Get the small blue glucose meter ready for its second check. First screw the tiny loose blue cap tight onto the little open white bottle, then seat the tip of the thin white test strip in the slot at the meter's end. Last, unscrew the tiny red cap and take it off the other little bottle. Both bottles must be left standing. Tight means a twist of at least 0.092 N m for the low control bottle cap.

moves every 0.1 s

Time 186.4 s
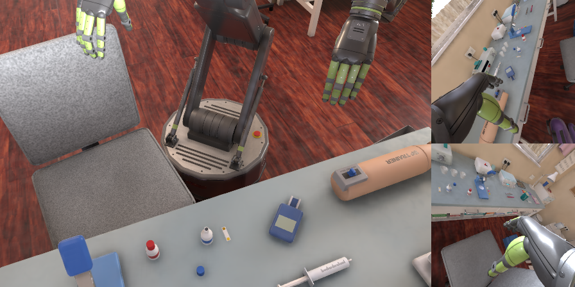C549 R443613425500600501460501409096t515488623i521606624m504606625r487607622l472604602e389570492 L564627405500600501541499591096t515512623i521394624m504394625r487393622l472396602e611619478

R499499501 L499499501
Lm500502500
R500499502 Li498500500m500519499r500511501l500502501
R500499502 L500498502i496500500m500544485r500542494l502524507
Li495500500m501556462r502564467l506554496
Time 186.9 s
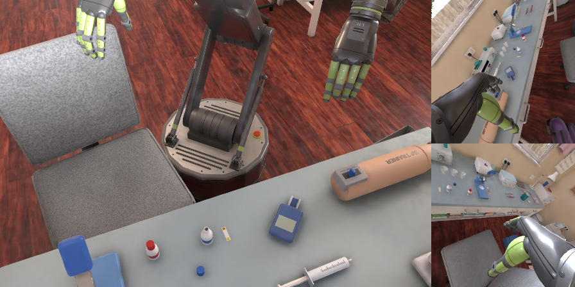C549 R443613425500600501460501409096t515488623i521606624m504606625r487607622l472604602e389570492 L564627405500600501541499591086t515512623i518395624m504427618r487421620l473410608e611619478

Lm502542456r503552448l507562468
Li498500500m502519468r502525456l504539454
Ll502512462
Lm501501494r500500495l500500484
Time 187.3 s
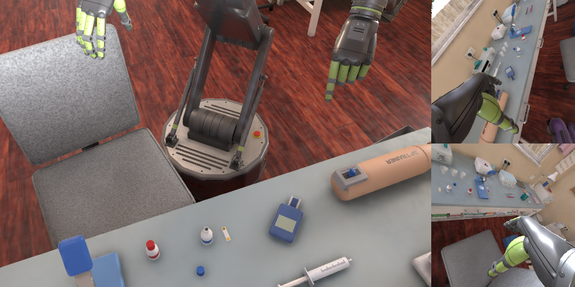C549 R443613425500600501460501409096t515488623i521606624m504606625r487607622l472604602e389570492 L564627405500600501541499591072t515512623i516395624m506457579r490461571l478461563e611619478

Lm500500495r500499495l501500495
L499499501
L498499500500499501500
L497500498500497502500l500499499
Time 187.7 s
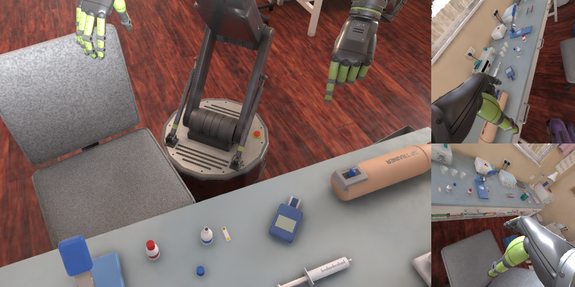C549 R443613425500600501460501409096t515488623i521606624m504606625r487607622l472604602e389570492 L564627405499600501541499591072t515512623i516395624m506457574r490460567l479462560e611619478

L495502495501496504500e496504495
L492503493502495505500e494506492
L490504491502493506500e494506492
L488505489502491508500e492507491
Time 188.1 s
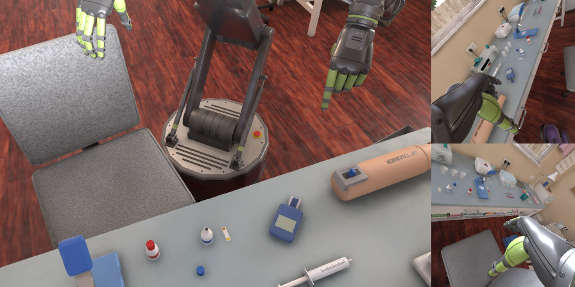C549 R443613425500600501460501409096t515488623i521606624m504606625r487607622l472604602e389570492 L560629400490599504531499595072t515512623i516395624m506457574r490460566l479461560e609620475

L485505487503490509500e491507489
L482505485503489510500e490506487
L479506483503488510500e489506485
L477506482504488510500e487506483
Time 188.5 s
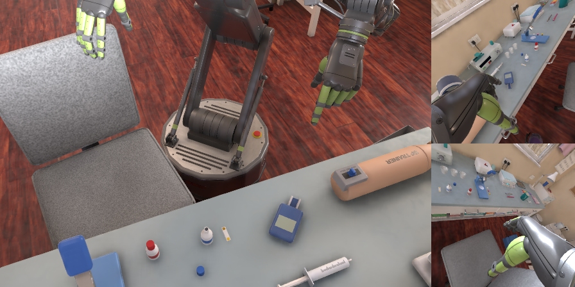C549 R443613425500600501460501409096t515488623i521606624m504606625r487607622l472604602e389570492 L551632393475597506515497599072t515512623i516395624m506457574r490460566l479461560e605623469

L474504480504488510500
L472503478503487511500
L469502478503486511500e484501479
L468500478503486510500e484497478
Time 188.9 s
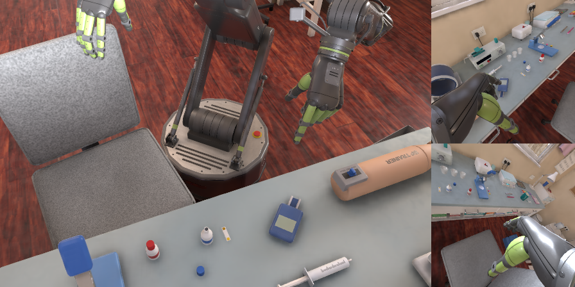C549 R443613425500600501460501409096t515488623i521606624m504606625r487607622l472604602e389570492 L538634383459591505495492600072t515512623i516395624m506457574r490460566l479461560e598624460

L467498477503486509500e482495476
L466496477502487508500e481494476
L466494477500487508500e482491477
L468492477500486507500e483488478
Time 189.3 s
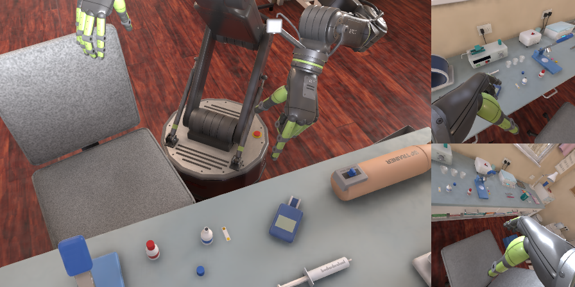C549 R443613425500600501460501409096t515488623i521606624m504606625r487607622l472604602e389570492 L523632372448585499477487596072t515512623i516395624m506457574r490460566l479461560e590621450

L470489478499486507500e482485478
L472487479497487506500e483484480
L474485479496488505500e484482481
L478483480496488505500e485480482
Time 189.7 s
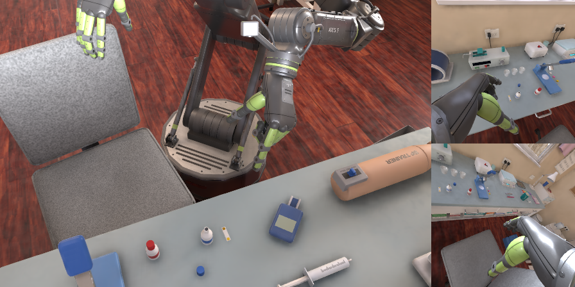C549 R443613425500600501460501409096t515488623i521606624m504606625r487607622l472604602e389570492 L511627361443580485460488591072t515512623i516395624m506457574r490460566l479461560e583614440

L480481481495488505500e485479484
L484480482494489504500e486479486
L488480483494490503500e488479488
L490480485494491503500e489481490
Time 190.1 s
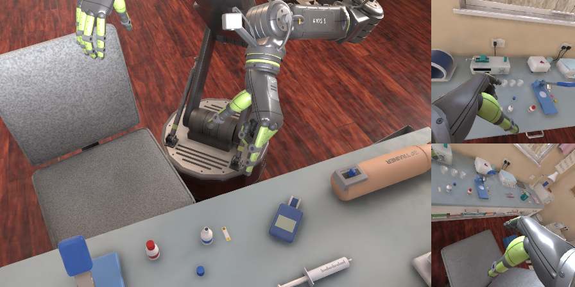C549 R443613425500600501460501409096t515488623i521606624m504606625r487607622l472604602e389570492 L505619352442575469446493584072t515512623i516395624m506457574r490460566l479461560e577605434

L492479486493491503500e491480492
L495481488493492503500e492481493
L497483491494494502500e494484495
L498484492495495502500e494488496
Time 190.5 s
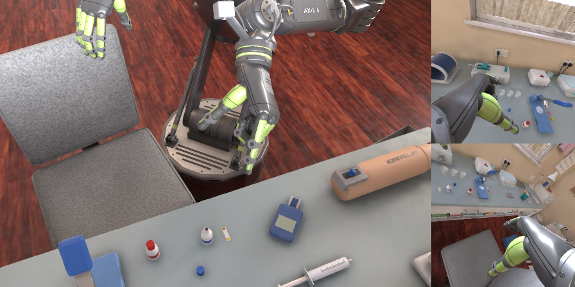C549 R443613425500600501460501409096t515488623i521606624m504606625r487607622l472604602e389570492 L503611345443570456437498578072t515512623i516395624m506457574r490460566l479461560e574596431

L498486494496496502500e495490497
L499490496497497501500e496494498
L500494499e498496499
hold
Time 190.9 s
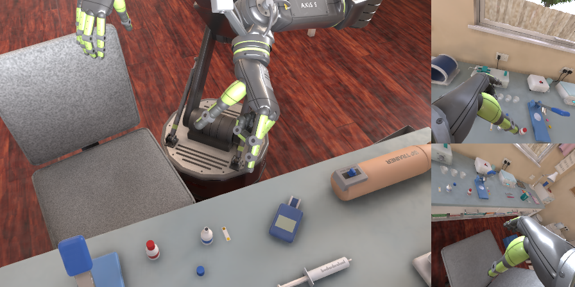C549 R443613425500600501460501409096t515488623i521606624m504606625r487607622l472604602e390570492 L503608343444567451434500576072t515512623i516395624m506457574r490460566l479461560e573593431

hold
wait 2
L499498501
L499497502
L499497503
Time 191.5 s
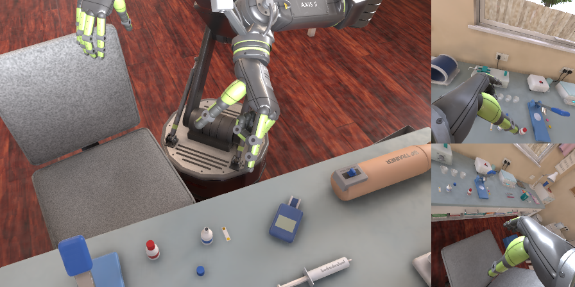C549 R443613425500600501460501409096t515488623i521606624m504606625r487607622l472604602e389570492 L503608343444567452435500576072t515512623i516395624m506457574r490460566l479461560e573593431

hold
hold
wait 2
L499501501
R499498501e501503500 L499503502e499506499
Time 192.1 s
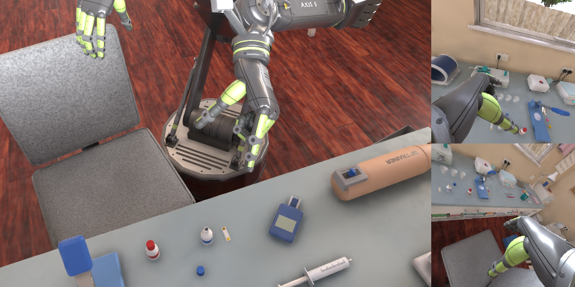C549 R443613425500600501460501409096t515488623i521606624m504606625r487607622l472604602e389570492 L503608343444567452435500576072t515512623i516395624m506457574r490460566l479461560e573593431

Re501505500 L499505502e499509499
R500498502e501505500 L500507502e499510500
Re502505500 L500507501e499510500
Re502507500 L500511501e499512500
